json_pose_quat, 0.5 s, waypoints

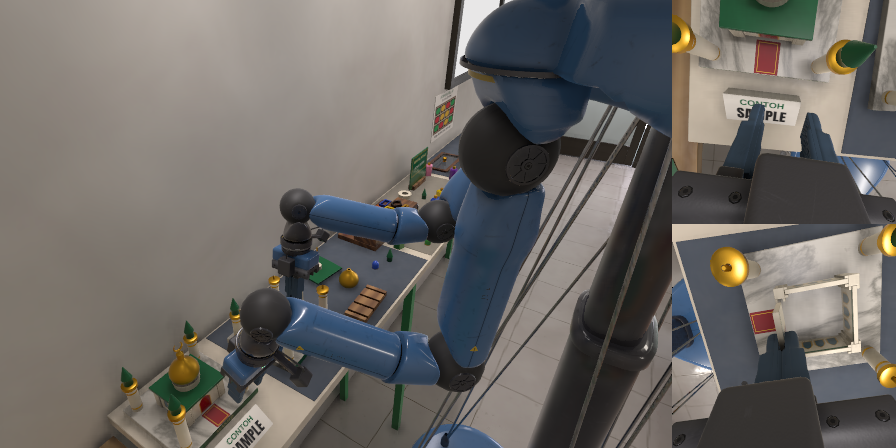R 479 166 126, -2 16 -99, 100 7 -1, 4. L 407 401 123, 34 -2 -94, -6 -100 0, 37. Base. Camera -12 735 754, 48 -72 -50, -84 -55 -1
{"right": {"position": [0.479, 0.166, 0.126], "rotation": [0.062, -0.681, -0.727, -0.054], "gripper": 0.004}, "left": {"position": [0.407, 0.401, 0.123], "rotation": [0.003, 0.984, -0.029, 0.174], "gripper": 0.037}, "base": [0.000, 0.000, 0.000]}

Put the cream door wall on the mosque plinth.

{"right": {"position": [0.479, 0.165, 0.110], "rotation": [0.061, -0.683, -0.726, -0.056], "gripper": 0.000}}
